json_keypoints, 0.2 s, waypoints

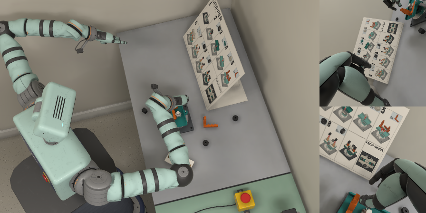R 551 -63 136, 16 32 -93, 89 -45 0, 16, tips 12 20 105, 13 59 105, 5 36 62. L 478 302 223, 45 8 -89, -64 73 -26, 61, tips 13 11 103, 13 -89 104, 5 -37 63. Base. Camera 74 -784 1838, 21 40 -89, 81 -59 -7
{"right": {"points": [531.3, -101.7, 247.6, 534.8, -55.2, 135.6, 566.6, -71.3, 135.6], "thumb": [12.1, 19.7, 104.8], "index": [12.6, 59.4, 105.2], "middle": [5.4, 36.5, 62.3]}, "left": {"points": [423.4, 292.7, 329.8, 451.9, 331.5, 212.7, 503.2, 272.8, 233.4], "thumb": [12.8, 10.6, 103.2], "index": [13.0, -88.8, 103.9], "middle": [4.7, -36.7, 63.0]}, "base": [0.0, 0.0, 0.000]}

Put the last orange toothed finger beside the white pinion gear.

{"right": {"points": [555.9, -123.4, 244.8, 556.0, -88.4, 128.6, 586.8, -106.2, 128.7], "thumb": [12.4, 19.6, 104.9], "index": [12.5, 59.5, 105.1], "middle": [5.3, 36.7, 62.0]}, "left": {"points": [423.8, 292.3, 329.7, 452.3, 331.1, 212.6, 503.5, 272.4, 233.3], "thumb": [12.7, 10.2, 103.3], "index": [12.9, -89.0, 104.2], "middle": [4.7, -36.7, 62.9]}, "base": [0.1, 0.1, 0.000]}
